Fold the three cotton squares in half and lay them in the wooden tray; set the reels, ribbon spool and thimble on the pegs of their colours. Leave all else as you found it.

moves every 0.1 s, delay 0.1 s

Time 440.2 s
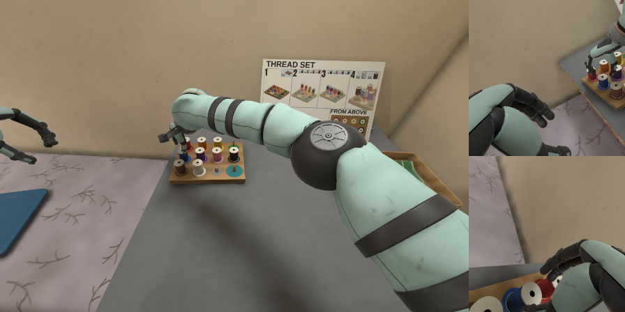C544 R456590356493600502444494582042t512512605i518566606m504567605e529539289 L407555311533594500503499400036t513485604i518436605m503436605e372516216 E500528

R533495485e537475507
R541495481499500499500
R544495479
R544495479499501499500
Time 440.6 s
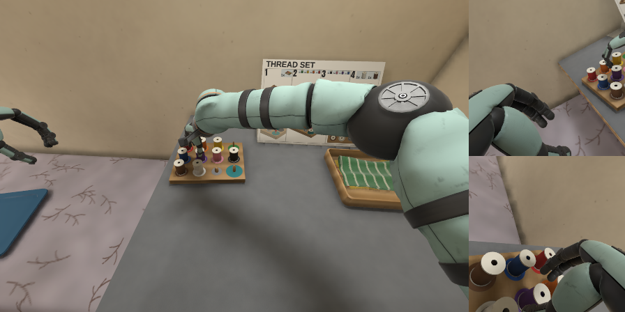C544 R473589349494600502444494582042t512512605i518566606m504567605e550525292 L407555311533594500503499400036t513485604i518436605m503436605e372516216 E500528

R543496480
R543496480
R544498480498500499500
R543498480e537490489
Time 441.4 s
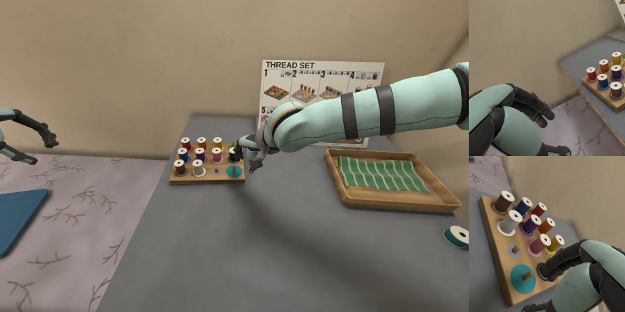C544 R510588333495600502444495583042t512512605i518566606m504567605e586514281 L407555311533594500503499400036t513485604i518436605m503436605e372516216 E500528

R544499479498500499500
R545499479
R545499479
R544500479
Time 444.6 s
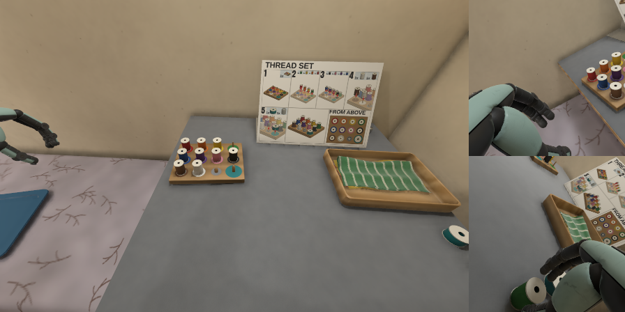C544 R634601275497600498444499583042t512512605i518566606m504567605e626544191 L406555311533594500503499400036t513485604i518436605m503436605e371517217 E500528

R500509500e502494505
R500506499e501495503
R499502499
R499500499
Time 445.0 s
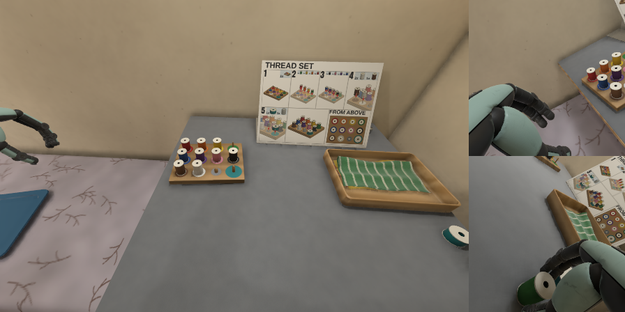C544 R634604275497600498444499583042t512512605i518566606m504567605e626542192 L406555311533594500503499400036t513485604i518436605m503436605e371517217 E500528

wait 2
R500498499
hold
R499498500
R498498500
hold
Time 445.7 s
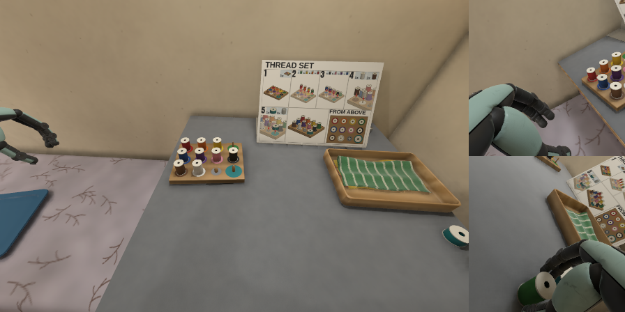C544 R634604275497600498444500583042t512512605i518566606m504567605e626542192 L406555311533594500503499400036t513485604i518436605m503436605e371517217 E500528

hold
hold
Rt500506500i500495500m500495500
hold
Ri500494500m500495500
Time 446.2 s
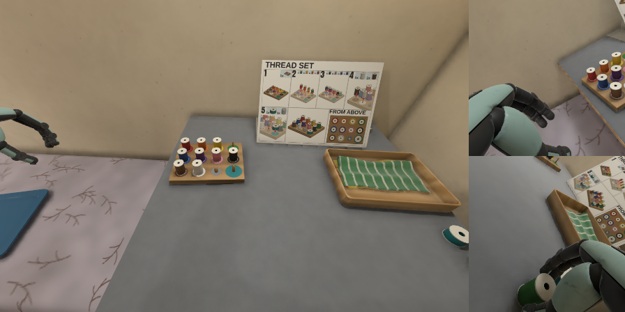C544 R634604275497600498444500583035t513516605i518563606m504563605e626542192 L406555311533594500503499400036t513485604i518436605m503436605e371517217 E500528

Rt500505500i500494500m500495500
Rt500504500i500494500m500495500
Rt500504500i500494500m500495500
Rt500500499i500498500m500495500
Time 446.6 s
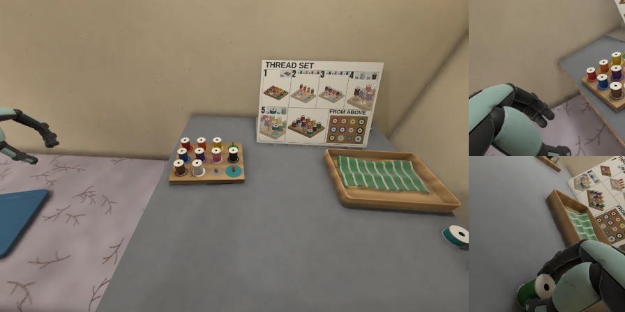C544 R634604275497600498444500583026t513519605i518557606m504558605e626542192 L406555311533594500503499400036t513485604i518436605m503436605e371517217 E500528

Rt500503499i500497499m499500500
Rt501509498i500494498m500499499
Rt501514497i499492498m500498499
hold
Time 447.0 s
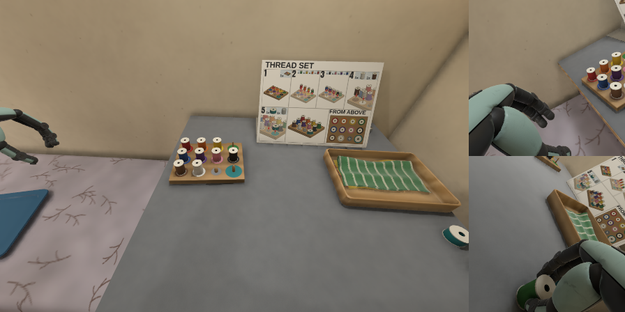C544 R634604275497600498444500583024t513520604i518556605m503557605e626542192 L406555311533594500503499400036t513485604i518436605m503436605e371517217 E500528

Ri499492498m500497499
Ri500491497
Rt501512497
hold
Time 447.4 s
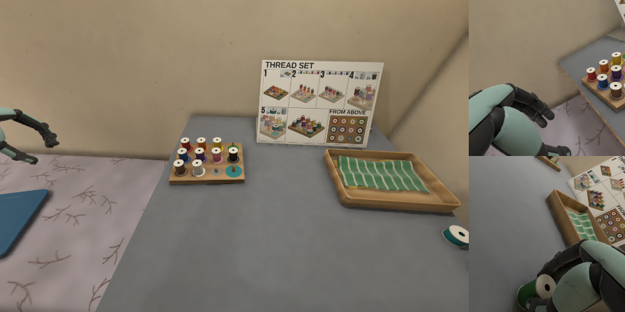C544 R634604275497600498444500583023t512521604i518556605m503557605e626542192 L406555311533594500503499400036t513485604i518436605m503436605e371517217 E500528

R499493499t501513497i499491498m500496499
R499483500
R495471502
R490462506
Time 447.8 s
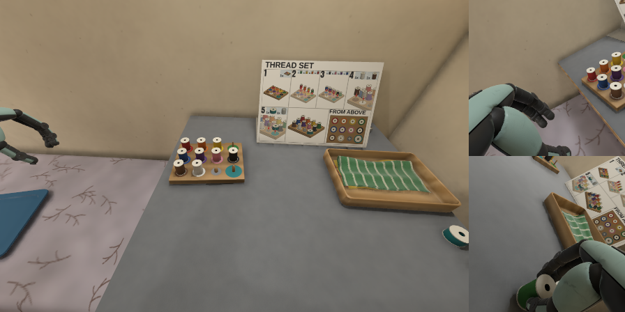C544 R633597276497600498444500583023t512521604i518556606m503557605e625540191 L406555311533594500503499400036t513485604i518436605m503436605e371517217 E500528

R483463511
R477474515
R474485518
R472493519e505498515
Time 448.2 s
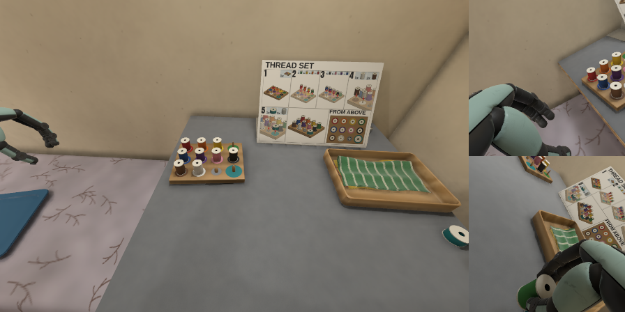C544 R626586281497600498444500583023t512521604i518556606m503557605e626536193 L406555311533594500503499400036t513485604i518436605m503436605e371517217 E500528

R471497519
R470498520
R469499520501499500500
R467498521
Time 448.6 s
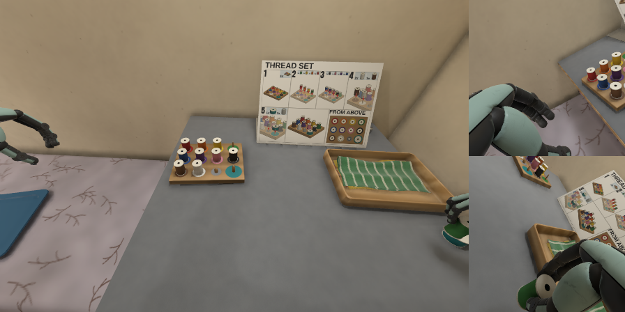C544 R611586292497600498443500582023t512521604i518556606m503557605e628533202 L406555311533594500503499400036t513485604i518436605m503436605e371517217 E500528

R466498522
R466498523
R465498524
R464498524501499500500
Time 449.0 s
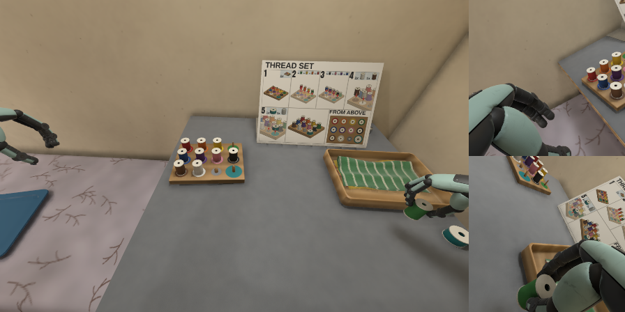C544 R595586303497600498443500582023t512521604i518556606m503557605e629529215 L406555311533594500503499400036t513485604i518436605m503436605e371517217 E500528

R464498524
R463498525
R462498526501499501500
R462498527
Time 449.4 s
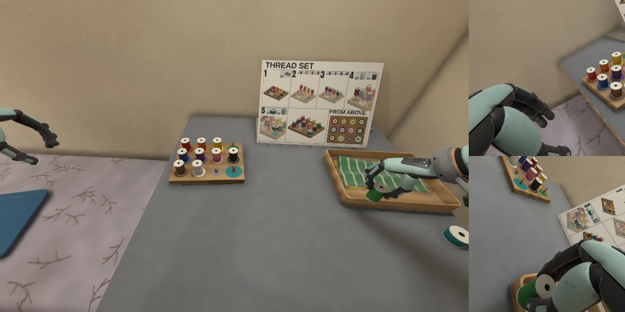C544 R579585314497600499442499581023t512521604i518556606m503557605e627526233 L406555311533594500503499400036t513485604i518436605m503436605e371517217 E500528

R462499527
R461498526e482492544
R461498527e478489543
R461498527502500500500e476493542
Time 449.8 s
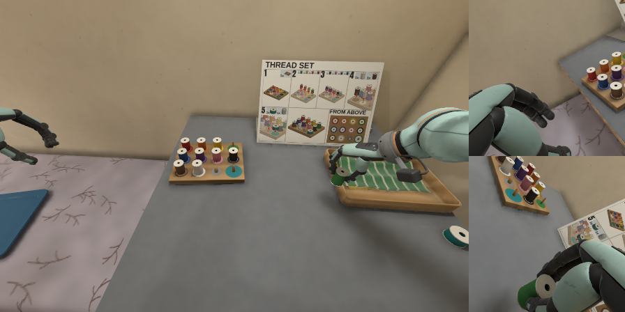C544 R562585326497600498441499581023t512521604i518556606m503557605e620522252 L406555311533595500503499400036t513485604i518436605m503436605e371516216 E500528

R461498527502499500500e474496540
R462498527
R462498528
R462498528
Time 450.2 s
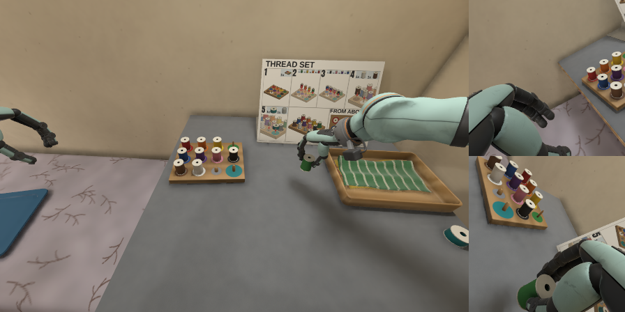C544 R544585338497600499440499580023t512521604i518556606m503557605e608520268 L406554311533595500503499400036t513485604i518436605m503436605e371516216 E500528

R462498527
R462498526
R463498526502499500500
R464498527e460507526
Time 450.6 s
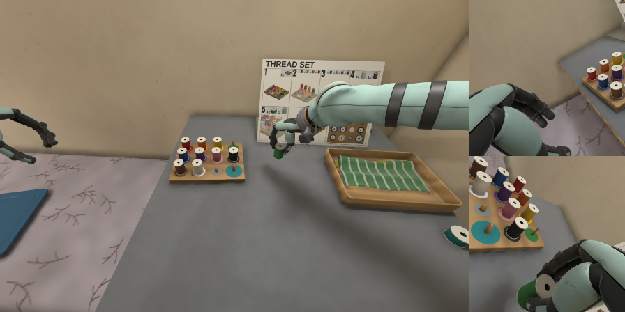C544 R527585350497600499440498580023t512521604i518556606m503557605e593522281 L406555311533594500503499400036t513485604i518436605m503436605e371516216 E500528

R465498526e460507522
R465498525
R466498525
R467498525502499500500
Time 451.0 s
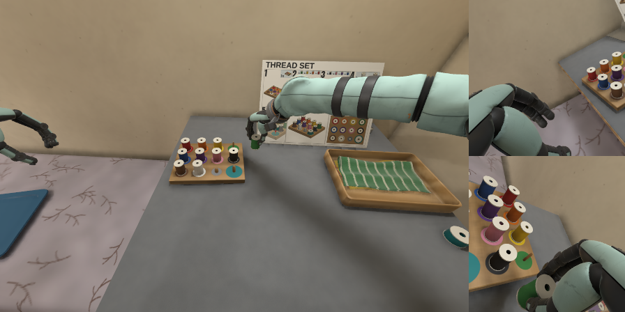C544 R511586362497600500439498580023t512521604i518556606m503557605e575527290 L407555311533594500503499400036t513485604i518436605m503436605e371516216 E500528

R471501523
R476505518
R481506514
R487507510
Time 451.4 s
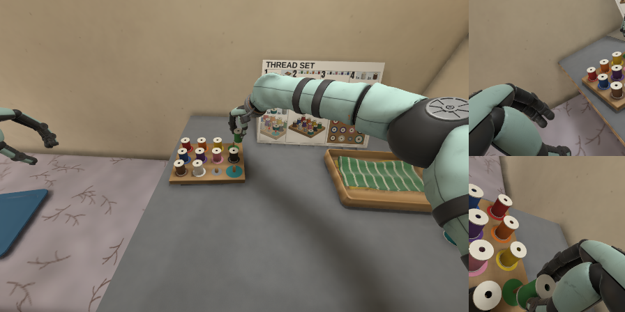C544 R499588370497600500439498579023t512521604i518556606m503557605e560535294 L407555311533594500503499400036t513485604i518436605m503436605e372516216 E500528

R494506506
R499502502
hold
hold
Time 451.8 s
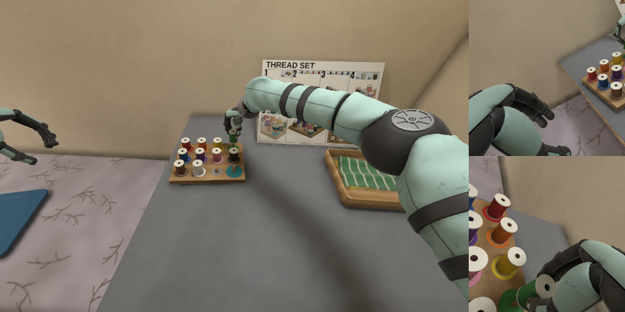C544 R497590372497600501439497579023t512521604i518556606m503557605e556538295 L407555311533594500503499400036t513485604i518436605m503436605e372516216 E500528

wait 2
R502498498
hold
R502498498
Ri499490497m501495498
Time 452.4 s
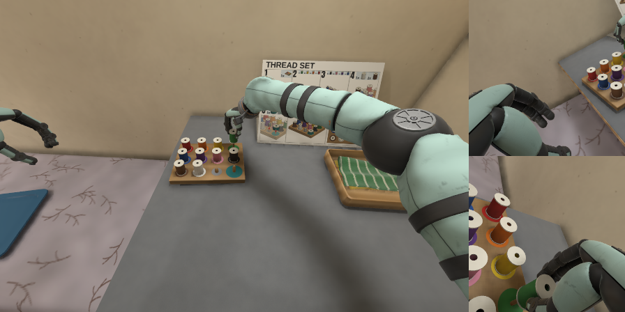C544 R497590372497600501439497579023t512521604i518556606m503557605e556537295 L407555311533594500503499400036t513485604i518436605m503436605e372516216 E500528

hold
hold
R501499497
hold
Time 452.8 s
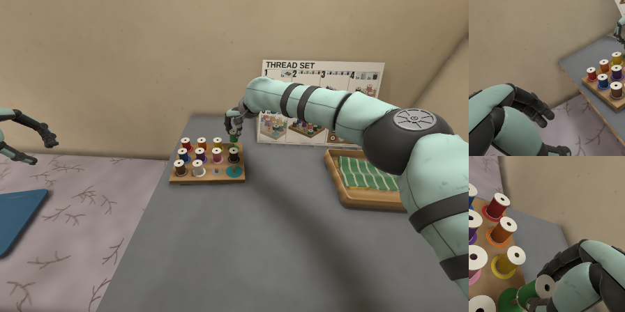C544 R497590372497600501439497579023t512521604i517556605m504557605e557537295 L407555311533594500503499400036t513485604i518436605m503436605e372516216 E500528

R500500497
R500502497
R501503498
R502503498
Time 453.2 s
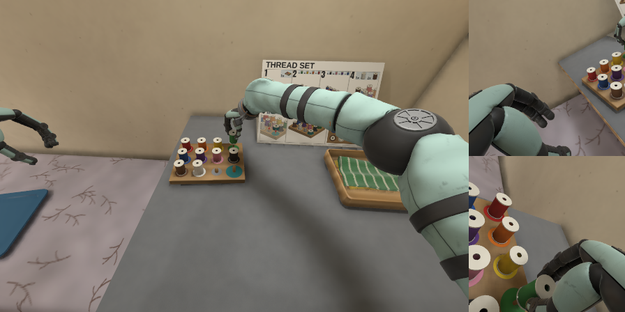C544 R497591372497600501439497579023t512521604i517556605m504557605e557538295 L407555311533594500503499400036t513485604i518436605m503436605e372516216 E500528

R501503498
R501503498
R501503498
R501503498
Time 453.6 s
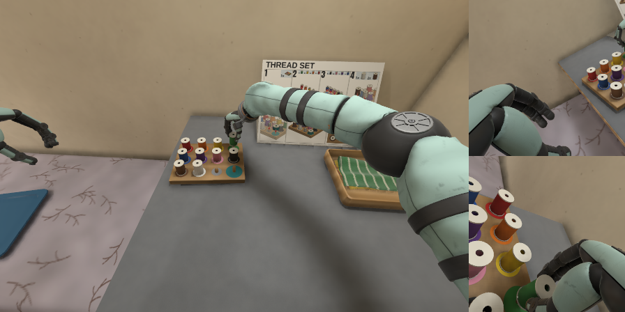C544 R497593372497600501439497579023t512521604i517556605m504557605e557539295 L407555311533594500503499400036t513485604i518436605m503436605e372516216 E500528

R501503498
R501504498
R501504498
R501503498501500501500
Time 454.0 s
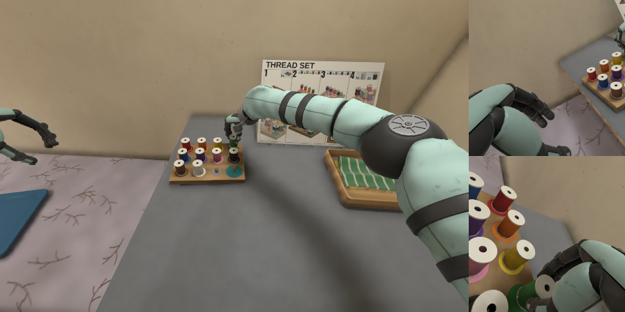C544 R497596372497600501439497579023t512520604i517556605m504557605e557540295 L407555311533594500503499400036t513485604i518436605m503436605e372516216 E500528

R501503498
R501503499500500500500
R501503499
R501503498
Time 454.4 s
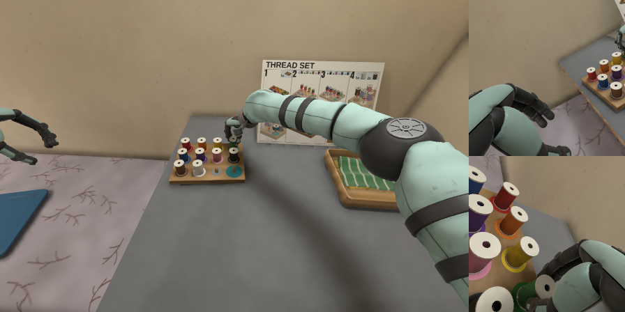C544 R497598372496600501439497579023t512520604i517556605m504557605e557542295 L407555311533594500503499400036t513485604i518436605m503436605e372516216 E500528

hold
R501500498
hold
hold
